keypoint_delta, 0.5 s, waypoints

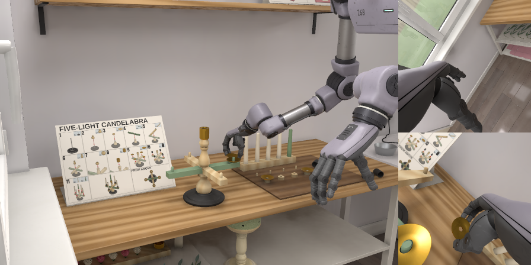R 140 495 1508, -7 100 6, -62 -9 78, 50, tips 15 13 124, 23 78 126, 5 78 125, -11 40 64, -27 38 57. L 295 315 731, 17 97 -14, 98 -16 13, 96, tips 15 12 123, 26 -105 124, 5 -106 125, -16 -106 122, -40 -102 103. Base. Camera 618, 0 26 97, 100 0 0

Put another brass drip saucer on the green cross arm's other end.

R340441439500497494487501468t500502500i500499500m500500500r500500500l500500500 L500500500500500500500500500 B500500500
